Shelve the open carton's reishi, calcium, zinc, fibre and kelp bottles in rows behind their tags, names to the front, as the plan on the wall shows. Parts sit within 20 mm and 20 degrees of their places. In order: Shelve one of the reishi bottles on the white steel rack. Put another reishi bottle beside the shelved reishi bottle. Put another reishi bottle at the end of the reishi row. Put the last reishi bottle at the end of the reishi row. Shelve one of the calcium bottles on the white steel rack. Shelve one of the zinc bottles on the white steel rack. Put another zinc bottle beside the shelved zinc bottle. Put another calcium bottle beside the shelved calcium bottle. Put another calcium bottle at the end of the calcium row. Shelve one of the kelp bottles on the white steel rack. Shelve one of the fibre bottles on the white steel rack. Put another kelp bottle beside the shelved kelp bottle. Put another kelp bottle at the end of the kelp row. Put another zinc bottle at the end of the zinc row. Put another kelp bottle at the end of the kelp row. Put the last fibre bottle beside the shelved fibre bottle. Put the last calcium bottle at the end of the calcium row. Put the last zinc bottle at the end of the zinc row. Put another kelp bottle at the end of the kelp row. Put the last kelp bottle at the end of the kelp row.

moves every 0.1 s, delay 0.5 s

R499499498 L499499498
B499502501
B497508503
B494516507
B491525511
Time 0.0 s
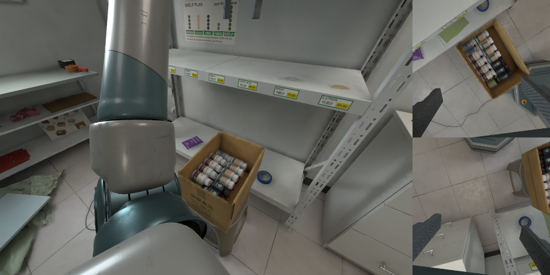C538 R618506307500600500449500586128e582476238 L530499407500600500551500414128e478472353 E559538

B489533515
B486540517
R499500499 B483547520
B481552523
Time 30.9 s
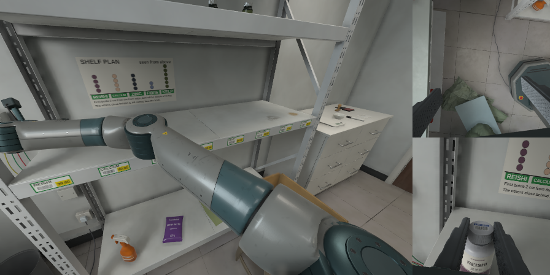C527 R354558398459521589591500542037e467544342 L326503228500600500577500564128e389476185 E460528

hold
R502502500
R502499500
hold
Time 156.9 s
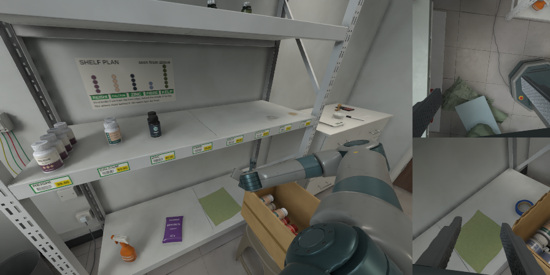C527 R553647415507566575588531465063e623565347 L326502228500600500577500564128e387476186 E460528

R564527489481517506500
R565528488482518507500
R566530486482518507500
R566530485483518507500e502502498
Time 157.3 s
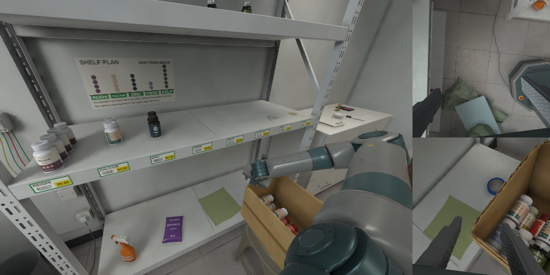C527 R572655414515582556579524444063e627556343 L326502228500600500577500564128e387476186 E460528

R562528486485517507500
R554526487488515506500
R545522489490513505500
R534516491493510504500
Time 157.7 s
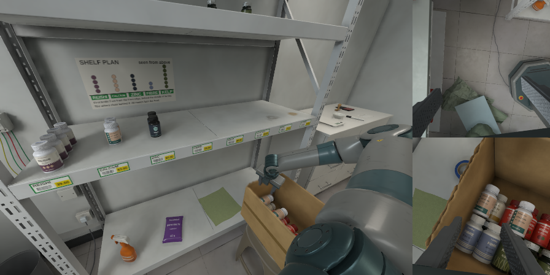C527 R592664411518592534566514426063e629551341 L326502228500600500577500564128e387476186 E460528

R520509494
hold
hold
R501499499
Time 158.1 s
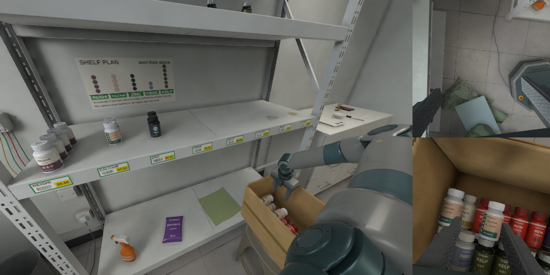C527 R612674407515598514550505414063e629551340 L326502228500600500577500564128e387476186 E460528

hold
hold
R500509499498500499490
R500520500497500499500
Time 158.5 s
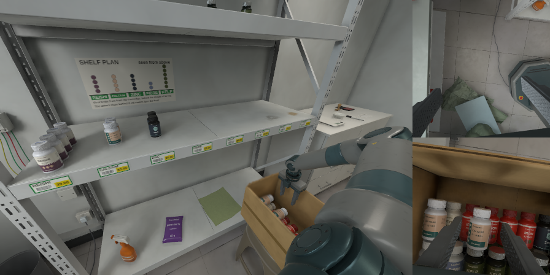C527 R620679405512599507542501409063e629553341 L326502228500600500577500564128e387476186 E460528

R500534501496500498500
R502542502496500498500
R502546501496500498500
R503545501497500498500
R504539500
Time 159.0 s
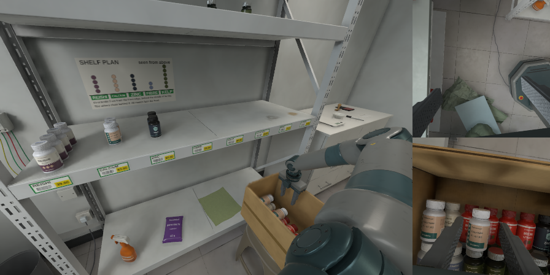C527 R621680405513599506542500409053e629554341 L326502228500600500577500564128e387476186 E460528

R504533500
R504527499
R504524499
R503521499
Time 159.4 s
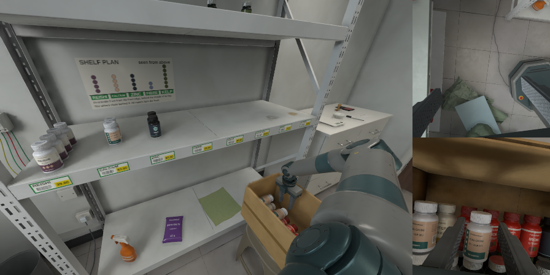C527 R621693405514599501542495409053e625565345 L326502228500600500577500564128e387476186 E460528

R503517499
R502511499
hold
hold
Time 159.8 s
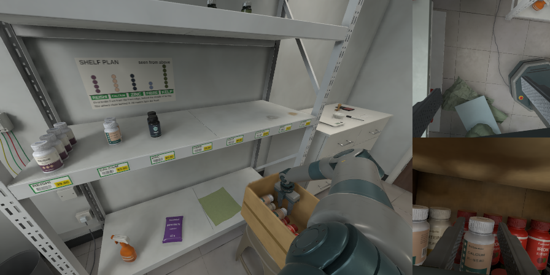C527 R622704405515599499542493410053e621575348 L326502228500600500577500564128e387476186 E460528

hold
R500499499500500500460
R500499499500500500460
R500499500500500500460
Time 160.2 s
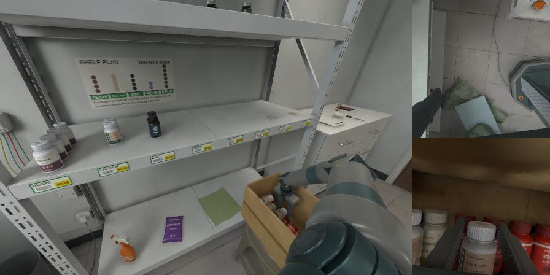C527 R623710405515599500542493410053e619580348 L326502228500600500577500564128e387476185 E460528

R500499499500500500490
R500498499500500500490
R500497499500500500490
R500494500
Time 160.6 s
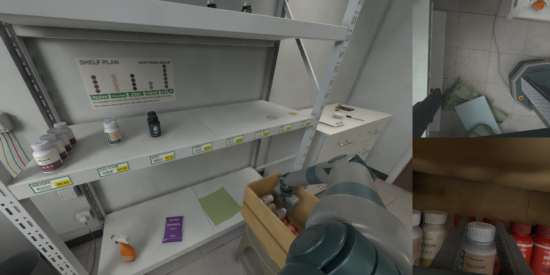C527 R623710405515599500542493410042e619580348 L326502228500600500577500564128e387476186 E460528

R500487500
R499480500
R499472499
R500468499
R500468499
R500472499
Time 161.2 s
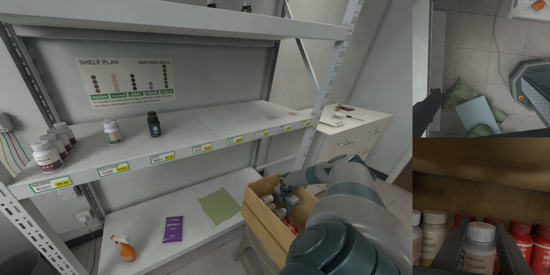C527 R623710405515599499542493410042e619580348 L326502228500600500577500564128e387476186 E460528

R500481499
hold
R500495499
hold
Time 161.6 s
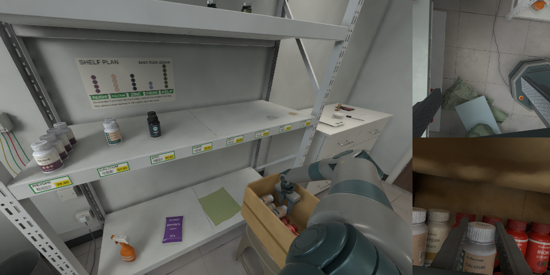C527 R623703405515599500542493410042e621575347 L326502228500600500577500564128e387476186 E460528

hold
hold
hold
R498497498
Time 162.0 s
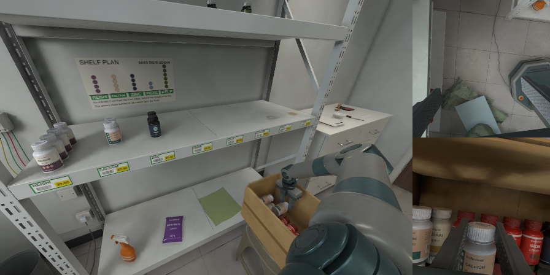C527 R623696405515599500542493410042e623569346 L326502228500600500577500564128e387476186 E460528

hold
hold
R499498499
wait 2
R494490501501498500500
R487480503502496500500
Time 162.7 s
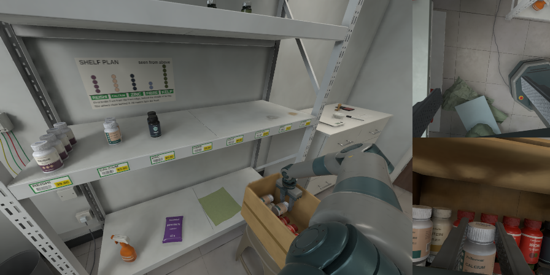C527 R623696405515599500542493410042e623569346 L326502228500600500577500564128e387476186 E460528

R479466506502493501500
R472456507503491501500
R466447509503489501500
R461441509504488502500
R458438509505487502500
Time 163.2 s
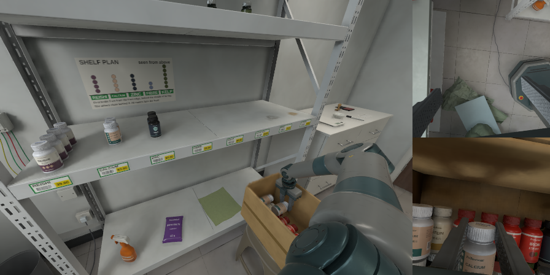C527 R622695405515599500543493410042e623569346 L326502228500600500577500564128e387476185 E460528

R456436508506486502500
R454437506507486502500e509478488
R452438504507486502500
R450439502507486502500
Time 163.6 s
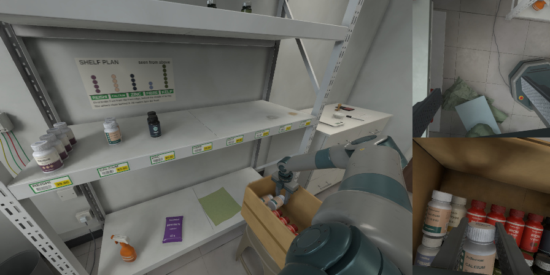C527 R613682408515599505552497414042e626561344 L326502228500600500577500564128e387476186 E460528

R449441500508486502500
R446443498508486502500
R445444497508486503500
R444444495509486503500
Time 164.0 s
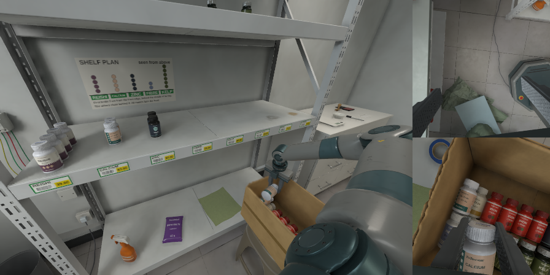C527 R599663411512598513564503423042e629551341 L326503228500600500577500564128e387476186 E460528

R444444494509486503500
R444444492510486503500
R443444491510485503500
R444445490511485503500
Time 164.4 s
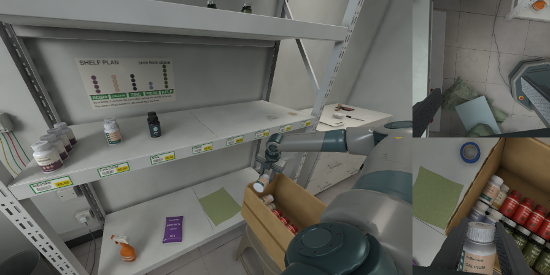C527 R583645411507597523575510434042e631547337 L326503228500600500577500564128e387476185 E460528

R444445489511485504500
R445444488512485504500
R445443488512485505500
R444443487513485505500
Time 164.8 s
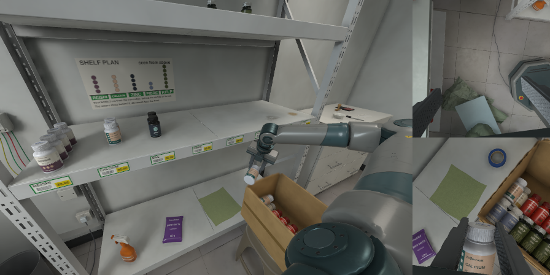C527 R565627410500594534583518448042e631545336 L326503228500600500577500564128e387476185 E460528

R444443488513485505500
R443444489514485505500
R442444491514485505500
R440446494515486505500
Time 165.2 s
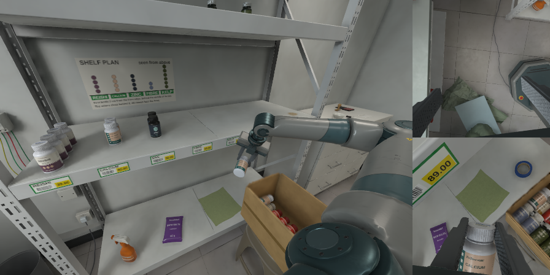C527 R548610407491589544590527465042e630547338 L326503228500600500577500564128e387476185 E460528

R438448496515486505500
R435450499516486505500
R434452500516486505500e440529542
R431455500517487505500e438522539
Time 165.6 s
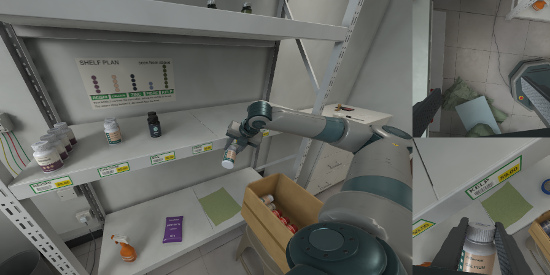C527 R530593403478581554592535485042e626553344 L326503228500600500577500564128e387476185 E460528

R430457499518487505500
R428461497519488504500
R427464495520489504500
R426468493521490504500
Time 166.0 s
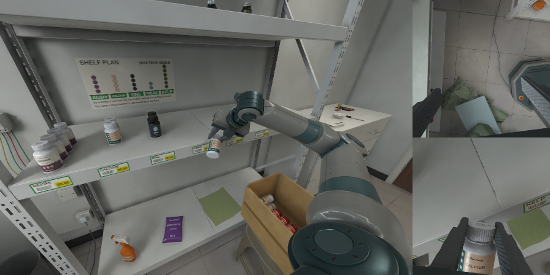C527 R510577402465570562591540505042e613565357 L326503228500600500577500564128e387476185 E460528

R425472491522490503500
R425477488523491503500
R425480486524491503500
R425483483524492503500
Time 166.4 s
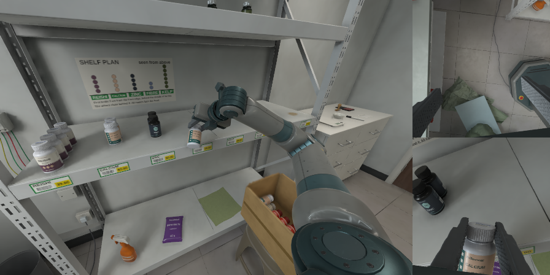C527 R488564403454556568587541525042e593571368 L326503228500600500577500564128e387476185 E460528

R425485481524492503500
R425487480524492502500
R425489479525492502500
R425491479525493502500
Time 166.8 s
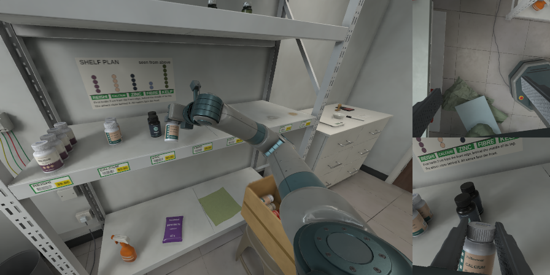C527 R465556400445538574583536543042e572574375 L326503228500600500577500564128e388476185 E460528

R426495480525493502500
R430502483523494502500
R437509487521494501500
R451518493516496501500
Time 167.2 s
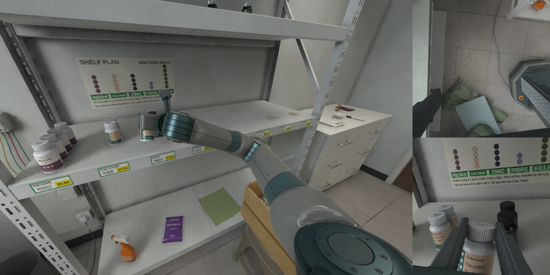C527 R441551395438517577578524558042e552579377 L326503228500600500577500564128e388476185 E460528

R465525500511497500500
R479526504506498500500
R489522506
R496515505
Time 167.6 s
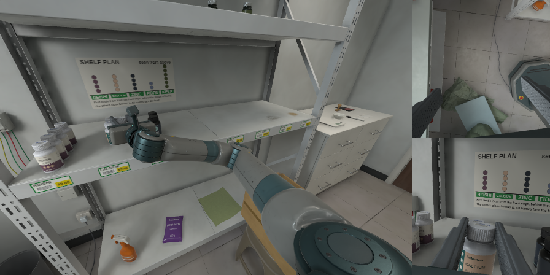C527 R418550390433496574573509567042e535584376 L326503228500600500577500564128e388476185 E460528

hold
hold
hold
hold
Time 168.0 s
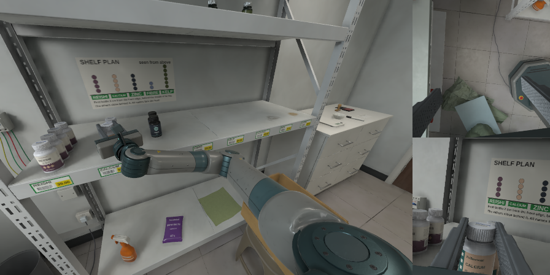C527 R406557389430487571571501570042e528591373 L326503228500600500577500564128e388476185 E460528

hold
hold
R502499500
R503499501501500500500
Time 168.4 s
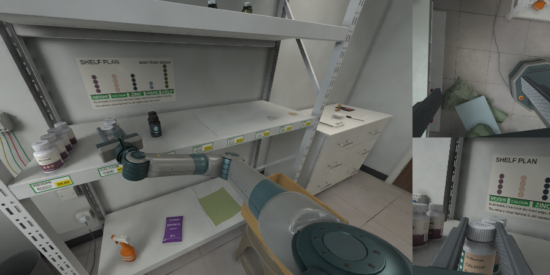C527 R405560390430486570571500571042e528593372 L326503228500600500577500564128e388476185 E460528

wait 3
R502500500
hold
hold
R502500500500500500513
hold
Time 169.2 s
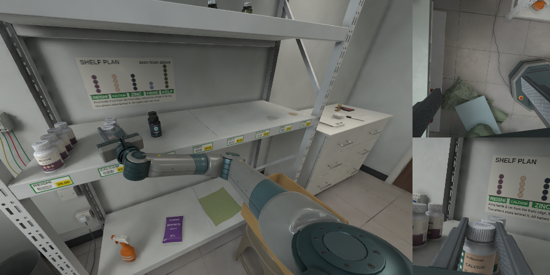C527 R405560391430486570571500571042e529593372 L326503228500600500577500564128e388476185 E460528

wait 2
R504496496
R510493490
R519488484
R528486481498500500500
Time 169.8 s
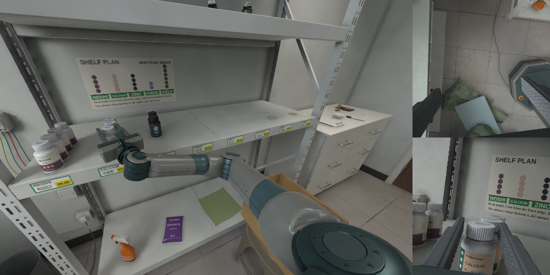C527 R405561391430486570571500570055e529594372 L326503228500600500577500564128e388476185 E460528

R537486484496500499500
R547489494492500498500
R557495506487500497500
R565500518483501496500
